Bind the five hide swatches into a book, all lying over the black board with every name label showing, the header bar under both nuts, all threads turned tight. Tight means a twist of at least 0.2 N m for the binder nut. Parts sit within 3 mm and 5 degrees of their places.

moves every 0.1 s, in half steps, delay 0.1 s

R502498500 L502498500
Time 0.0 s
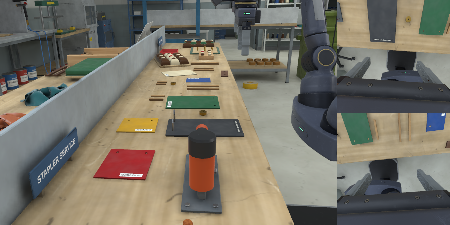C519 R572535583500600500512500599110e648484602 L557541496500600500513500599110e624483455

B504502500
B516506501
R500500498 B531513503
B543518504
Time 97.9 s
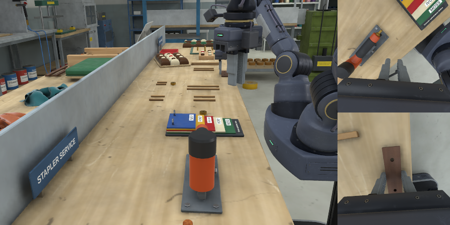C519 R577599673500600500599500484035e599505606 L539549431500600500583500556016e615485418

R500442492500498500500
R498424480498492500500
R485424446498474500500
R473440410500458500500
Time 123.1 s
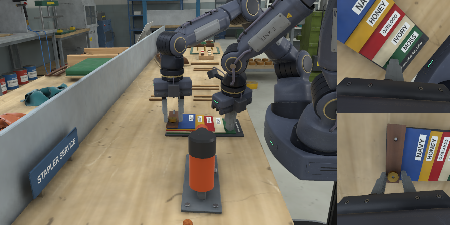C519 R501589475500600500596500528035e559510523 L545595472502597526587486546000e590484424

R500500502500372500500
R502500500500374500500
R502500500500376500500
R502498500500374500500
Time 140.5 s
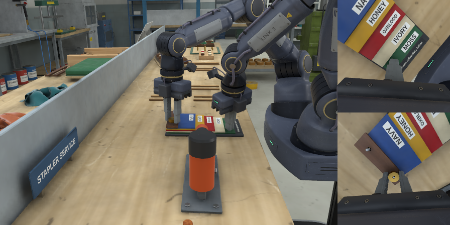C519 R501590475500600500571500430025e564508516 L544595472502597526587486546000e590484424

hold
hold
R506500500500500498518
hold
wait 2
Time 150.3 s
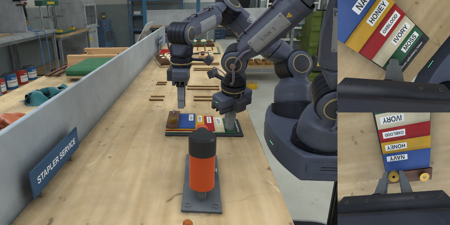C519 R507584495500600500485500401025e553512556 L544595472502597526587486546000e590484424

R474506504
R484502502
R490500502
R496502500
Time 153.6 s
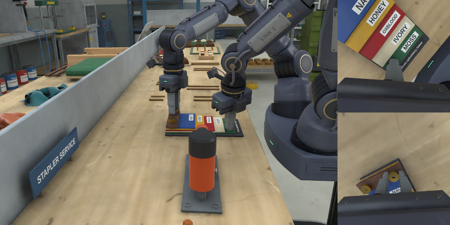C519 R503589495500600500566500575023e564501534 L544595472502597526587486546000e590484424

R502500500500624500500
R502500500500624500500
R502500500500624500500
R502500500500626500511
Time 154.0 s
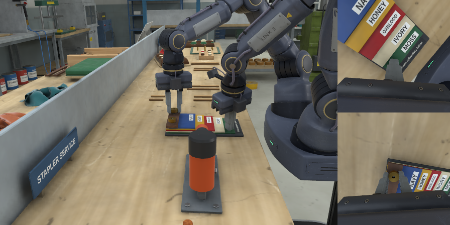C519 R503589495500600500600500496023e568500527 L544595472502597526587486546000e590484424

R502500500500626500500
R502498500500618500500
R502498500500578500500
R500498502500532502500
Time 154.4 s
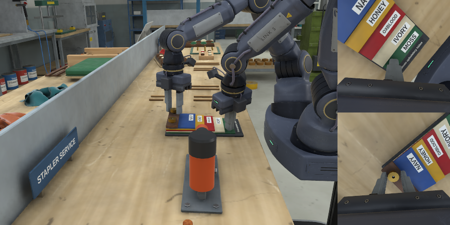C519 R503589495500600500570500429034e570500522 L544595472502596526587486546000e590484424

hold
R502498502500500500500
hold
hold
hold
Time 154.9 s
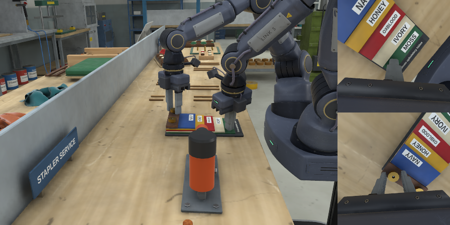C519 R503589495500600500559500419034e571500521 L544595472502596526587486546000e590484424

R502500500500450500500
R502498500500400500500 L504510500
R500498502500376500500e481498542
R502498502500376500500
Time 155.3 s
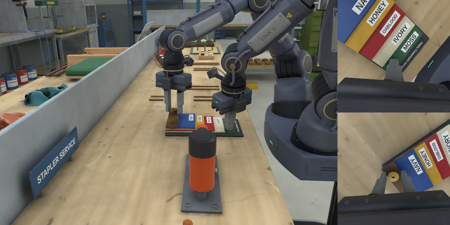C519 R503589495500600500593500463034e568500526 L544595472502596526587486546000e590484424

R502498502500376500500
R502498500500376500500
R502500500500374500500
R502500500500376500500
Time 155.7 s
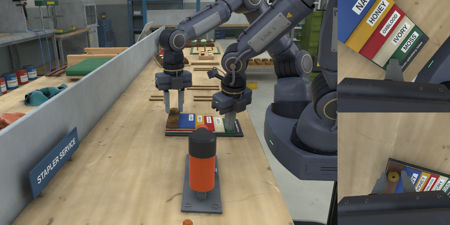C519 R503589495500600500588500548034e565501533 L544595472502596526587486546000e590484424

R502500502500374500500
R502498502500376500500
R502498502500372500500
R502498500500376500500
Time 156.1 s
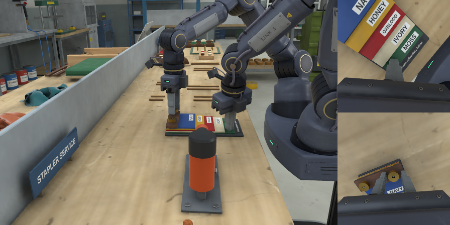C519 R503589495500600500517500599034e562502539 L544595472502596526587486546000e590484424

R502500500500376500500
R502500500500376500500
R502500502500374500500
R500500500500376500500
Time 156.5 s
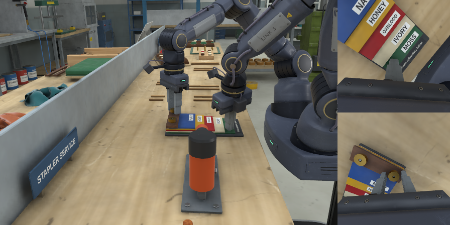C519 R503589495500600500434500575034e559505545 L544595472501596526587486546000e590484424

R500500500500376500500e478522526
R500500500502372500500
R502498502500374500500
R502498500500374500500
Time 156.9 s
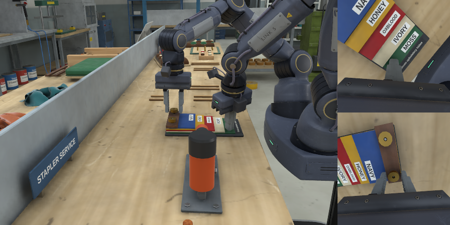C519 R503589495500600500400500497034e555509550 L544595472502596526587486546000e590484424

R502500500500376500500
R502500500500376500500
R500498500500374500500
R500498500500374500478
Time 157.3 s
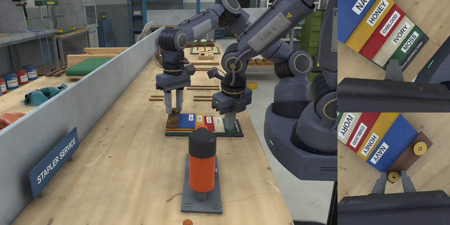C519 R503589495500600500440500420034e552513553 L544595472501596526587486546000e590484424

R502500500500378500500e484526518
R502500500500394500500
R502500500500476500500
R502500500500560500500
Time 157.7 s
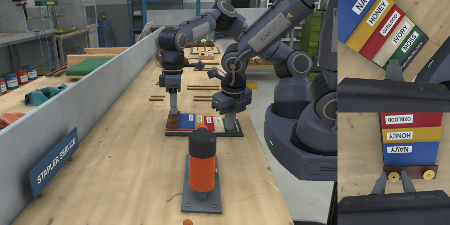C519 R503589495500600500496500400025e550516556 L544595472502596526587486546000e590485424

R502498502500610502500
R502498502500624502500
R502498502500626500500
R502498502500626500500e512484484
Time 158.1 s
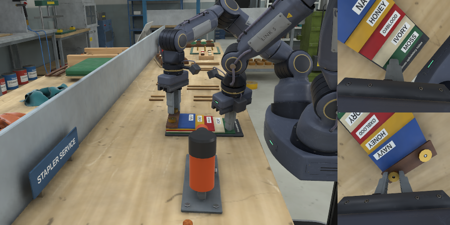C519 R503589495500600500424500435025e553512552 L544595472501596526588486546000e590485424

R502498502500626500500
R502498502500626500500
R502498502500626500500
R502498502500626500500
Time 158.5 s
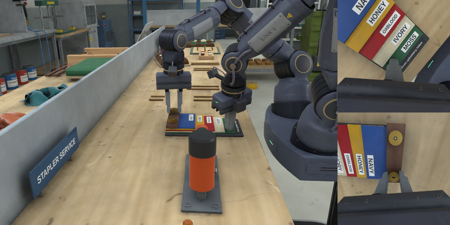C519 R503589495500600500402500519025e556508549 L544595472501596526588486546000e590485424

R502498500500624500500
R502498500500624500500
R502498500500624500500
R502500500500626500500
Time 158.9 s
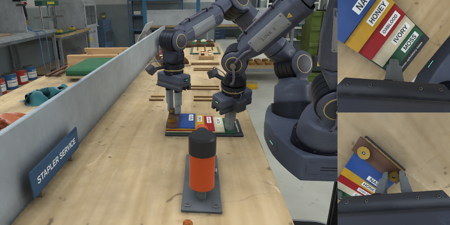C519 R503589495500600500452500588025e559505543 L544595472501596526588486546000e590485424

R502500500500626500500
R502498500500624500500
R502500500500624500500e514492476
R502500500500624500500
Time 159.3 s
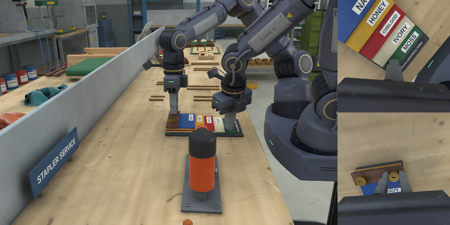C519 R503589495500600500538500593025e563502537 L544595472502596526588486546000e590485424

R502500500500626500500
R502500500500626500500
R502500500500628500500
R502500500500628500500
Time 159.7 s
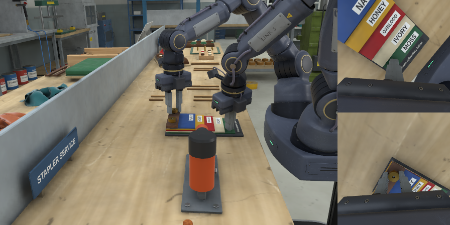C519 R503589495500600500596500530025e566501531 L544595472501596526588486546000e590485424

R502500500500628500500
R502500500500624500510
R502500500500624500500
R502500500500616500500
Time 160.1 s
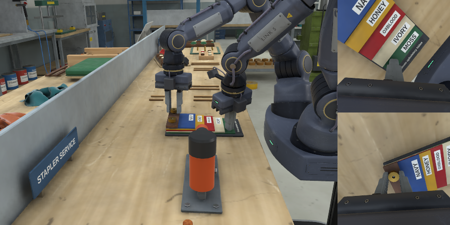C519 R503589495500600500582500443025e569500524 L544595472502596526588486546000e590485424

R502498500500574500500
R502498500500530500500
hold
hold
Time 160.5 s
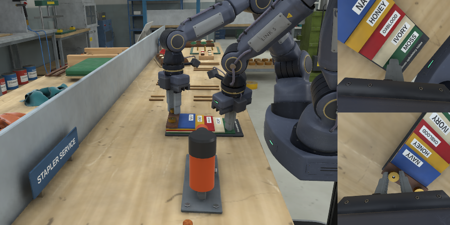C519 R503589495500600500559500419030e571501521 L544595472502596526588486546000e590485424

hold
hold
hold
R502500502500452500500
R502498502500402500500
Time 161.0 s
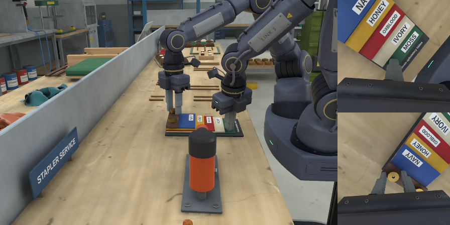C519 R503589495500600500568500427035e570500522 L544595472501596526588486546000e590485424

R500498502500378500500e479498540
R500498500500374500500
R502498500500372500500
R504500500500372500500
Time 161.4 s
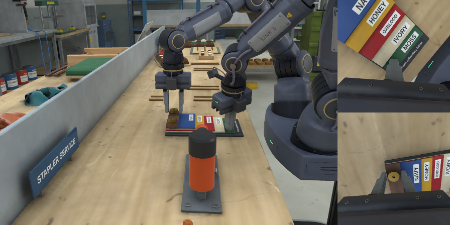C519 R503589495500600500600500506035e567500529 L544595472501596526588486546000e590484424

R502500502500376500500
R502500502500374500500
R502498502500374500500
R502498500500376500500
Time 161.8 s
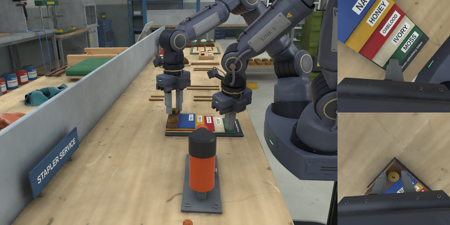C519 R503589495500600500558500581035e563501536 L544595472501596526588486546000e590484424

R502498500500374500500
R502500500500372500500
R502500502500376500500
R500500502500374500500
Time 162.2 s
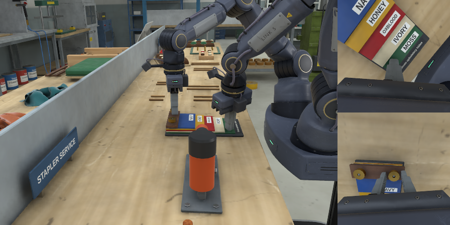C519 R503589495500600500474500596035e560504542 L544595472501596526588486546000e590484424

R500500502500374500500e480520530
R502500500500374500500
R502498500500374500500
R502498500500374500500
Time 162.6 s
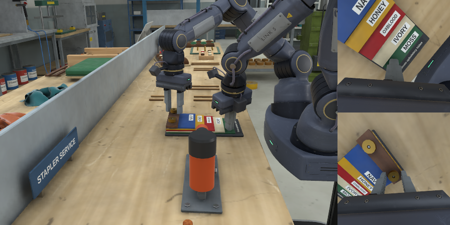C519 R503589495500600500408500540035e557507547 L544595472502596526588486546000e590485424

R500500500500374500500
R502500502500374500500
R502498500500374500500
R502500500500376502500
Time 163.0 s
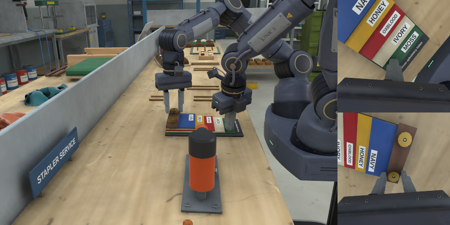C519 R503589495501600500411500454035e554511552 L544595472502596526588486546000e590485424

R500500500500376502500
R502500500500376500478e482526520
R502498500500378500500
R500498500500394500500
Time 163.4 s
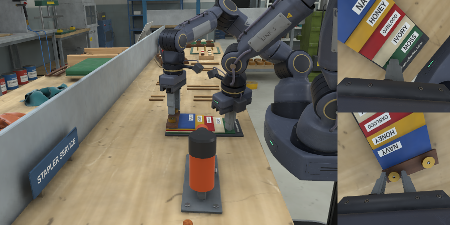C519 R503589495500600500480500402027e551516556 L544595472502596526588486546000e590485424

R502498500500476500500
R502500500500562500500
R502500500500610500500
R502500500500624500500
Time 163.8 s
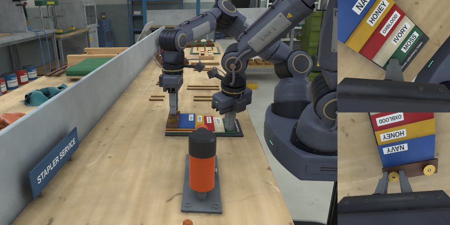C519 R503589495500600500470500405025e551515555 L544595472501596526588486546000e590484424

R502500500500624500500e512482486
R502500500500628500500
R502500502500626500500
R502500500500628500500
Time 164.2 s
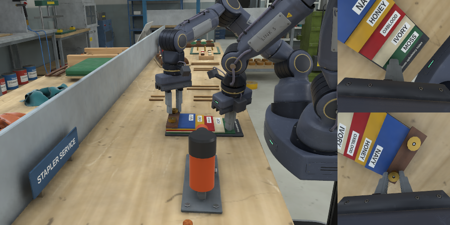C519 R503589495500600500403500474025e554510551 L544595472501596526588486546000e590484424

R502500500500624500500
R502500500500626500500
R502500500500624500500
R502500500500626500500
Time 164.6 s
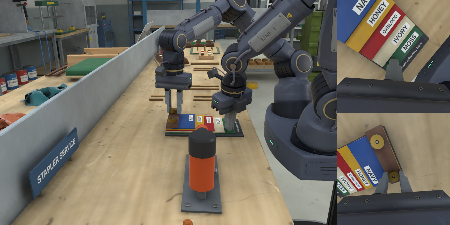C519 R503589495500600500418500558025e558506546 L544595472501596526588486546000e590484424

R502500500500628500500
R502500500500626500500e514490478
R502500500500626500500
R502500500500624500500
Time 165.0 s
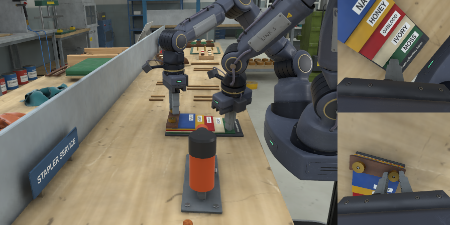C519 R503589495500600500494500600025e561503541 L544595472502596526588486546000e590484424

R502500500500626500500
R502500500500626500500
R502500500500626500500
R502500500500626500500
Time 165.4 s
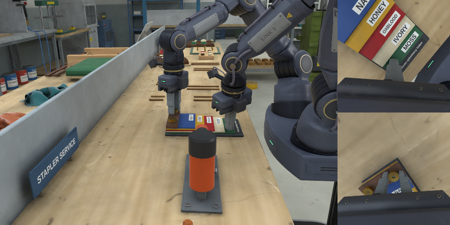C519 R503589495500600500574500567025e564501535 L544595472501596526588486546000e590484424

R502500500500626500500
R502500500500626500500
R502500500500626500500
R502500500500626500510
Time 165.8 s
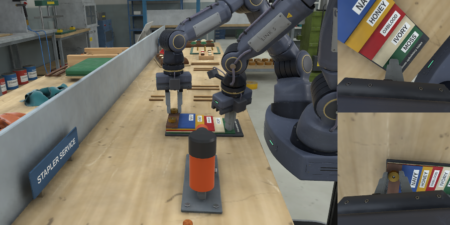C519 R503589495500600500599500486025e568500528 L544595472501596526588486546000e590484424

R502500500500628500500
R502500500500620500500
R500498500500576500500
R500498502500530500500e500500498
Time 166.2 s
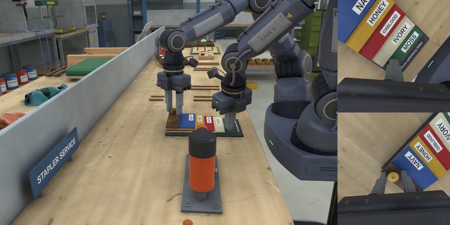C519 R503589495500600500561500421035e570501521 L544595472501596526588486546000e590484424

hold
hold
hold
hold
R502498500500450500500
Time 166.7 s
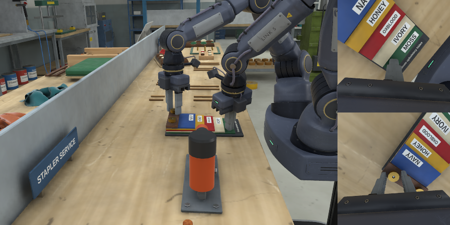C519 R503589495500600500559500419035e570500522 L544595472501596526588486546000e590484424

R502498500500400500500
R502498502500374500500
R502498500500374500500
R502498500500372500500
